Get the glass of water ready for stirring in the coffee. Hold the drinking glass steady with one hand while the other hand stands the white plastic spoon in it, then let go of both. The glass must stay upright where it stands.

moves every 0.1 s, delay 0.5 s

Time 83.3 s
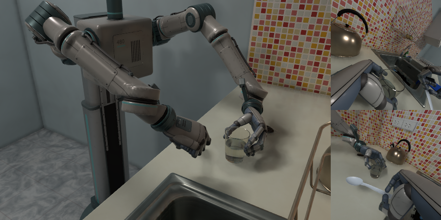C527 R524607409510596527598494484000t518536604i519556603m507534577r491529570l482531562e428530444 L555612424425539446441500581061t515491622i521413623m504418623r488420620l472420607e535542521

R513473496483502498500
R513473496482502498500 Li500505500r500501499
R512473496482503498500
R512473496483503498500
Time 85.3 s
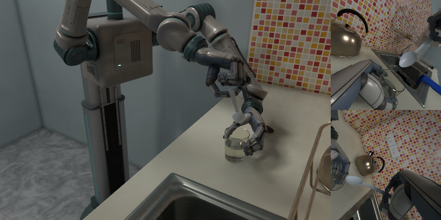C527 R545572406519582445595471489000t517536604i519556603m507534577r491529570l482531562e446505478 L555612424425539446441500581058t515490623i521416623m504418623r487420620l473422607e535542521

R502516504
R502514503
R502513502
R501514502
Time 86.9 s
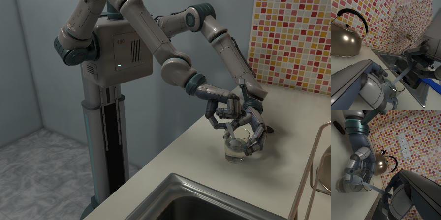C527 R547597413518580443595470489000t517536604i519556603m507534577r491529570l482531562e459511479 L555612424425539446441500581057t516490623i521416623m504418623r487421619l473425607e535542521

Rt500494500i499505500
Rt499486503i498517502m500501504r500501503l500500504
Rt499488502i498516502m500502507r500500504l500501506
Rm500502507r500500505l500501505
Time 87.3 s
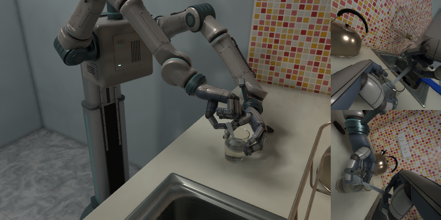C527 R547597413518580443595470489000t517536604i519556604m507534577r492530570l482531562e459511479 L555612424425539446441500581057t516490623i521416623m504418623r487421619l473425607e535542521

Rm500501505r500501503l500502504
Rm500501504r500501503l500501502
Rl500501502
Rr500501502
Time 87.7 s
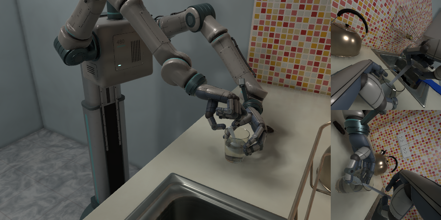C527 R547597413518580443595470489010t517526605i518568605m507534579r492530571l482531563e459511479 L555612424425539446441500581057t516490623i521416623m504418623r487421619l473425607e535542521

R500500501l501500503
R499497503
R499494505l500500501
R498490506
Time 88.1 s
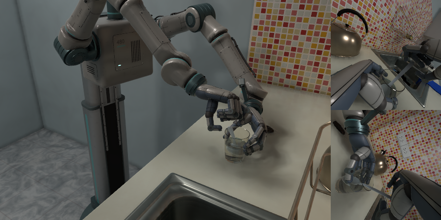C527 R547597413518580443595470489020t516521605i517575606m507536586r492530576l482532568e459511479 L555612424425539446441500581057t516490623i521416623m504418623r487421619l473425607e535542521

R498487508
R497482512
R496478515
R496478515
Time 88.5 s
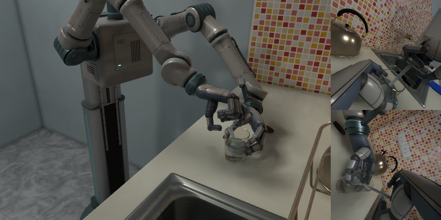C527 R546596414518580443595470489020t516521606i517575606m507536587r492531578l482532570e458510481 L555612424425539446441500581057t516490623i521416623m504418623r487421619l473425607e535542521

R496483512
R498491506
hold
hold
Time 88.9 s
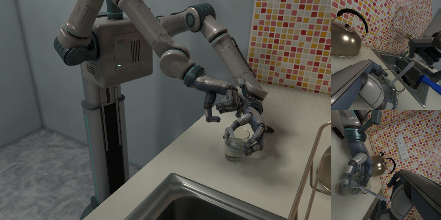C527 R545589419518580442595470489020t516521606i517575606m507536587r492531578l481532570e455506487 L555612424425539446442500581057t516490623i521416623m504418623r487421619l473425607e535542521

hold
hold
R499497499t499490507i498510508 Lt499493499i500506500m500504500r500499500l500498500
R499495498t499483514i498517515 Lt499501500i500498500m500496501r500494501l499490498
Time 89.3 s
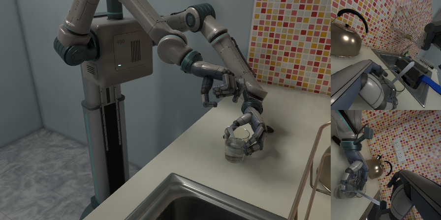C527 R544584422518580442595471489020t516521606i517575606m507536587r492531578l482532570e453503491 L555612424425539446441500581057t516490623i521416623m504418623r487421619l473425607e535542521

R498494498t497472515i499524512 Lt499511499i500490499m500486500r500484501l499482495
R498493498t498479509 Lt499512500i500489499m500484500r500485500l501486496
R498491497t500487503i501511499 Lt500512499i500488498r500488499l500490496
R498490496t503495500 Lt500506499i500494498r500493499l500494498
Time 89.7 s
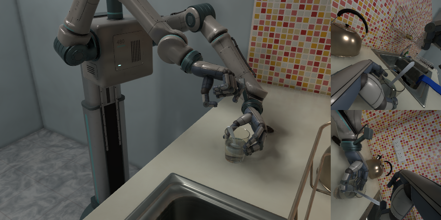C527 R544584422518580443595471489020t516520606i517575606m507536587r492531578l482532570e452503491 L555612424425539446441500581057t516490623i521416623m504418623r487421619l473425607e535542521

R497489496t501498499 Li500497499m500498499l499495498
R497487496 L501499501
R497487496t499500500 L508496506
R497488496 L517491512
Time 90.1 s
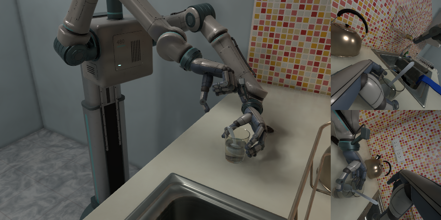C527 R543581421518580442595470489060t514493622i515600620m507536587r492531578l482532570e450502490 L555612424425539446441500581080t515500623i521406622m504404624r487406620l473408603e535542521

R497489496 L523487517
R498490497 L525484518
R498491497 L526478518e507490511
R498493497 L526474518e505488511
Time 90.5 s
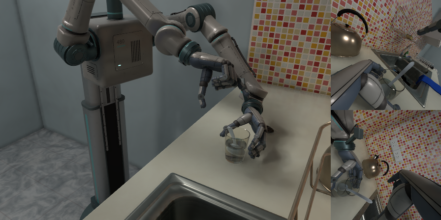C527 R542575419518580442595470489065t515490622i516603619m507536587r492531578l482532570e447501490 L556611425425539446441500581088t515504622i521401620m504401623r487401619l472402601e535541521

R499495498 L521475515
R499496499 L515481511
L508490506
hold
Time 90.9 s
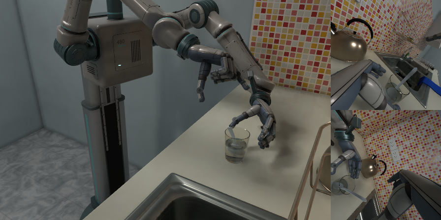C527 R541571418518580442595471489065t515490622i516603619m507536587r492531578l482532570e445500489 L565606431425539446441500581088t515504622i521401620m504401623r487401619l472402600e539538526

hold
hold
hold
hold
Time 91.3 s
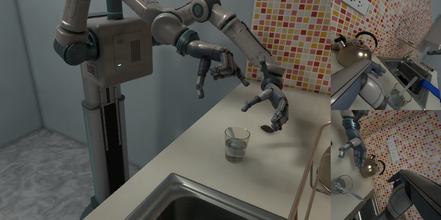C527 R541569417518580442595471489065t515490622i516603619m507536587r492531578l482532570e444500489 L574596438425539446441500581088t515504622i521401620m504401623r487401619l472402600e541534530

hold
hold
hold
hold
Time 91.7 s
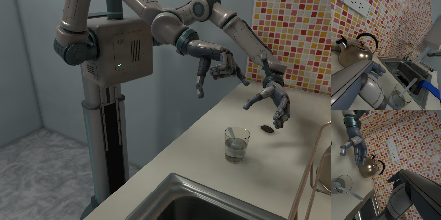C527 R541569417518580442595471489065t515490622i516603619m507536587r492531578l482532570e444500489 L574596437425539446441500581088t515504622i521401620m504401623r487401619l472402600e541534530

hold
hold
hold
hold
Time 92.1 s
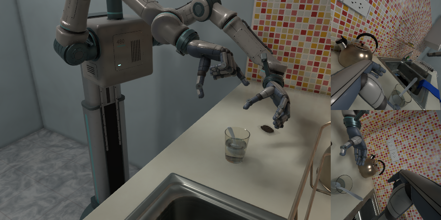C527 R541569417518580442595471489065t515490622i516603619m507536587r492531578l482532570e444500489 L574596437425539446442500581088t515504622i521401620m504401623r487401619l472402600e541534530

hold
hold
hold
hold
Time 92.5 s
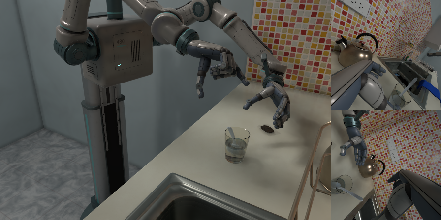C527 R541569417518580442595471489065t515490622i516603619m507536587r492531578l482532570e444500489 L573596437425539446442500581088t515504622i521401620m504401623r487401619l472402600e541534530

hold
hold
hold
hold
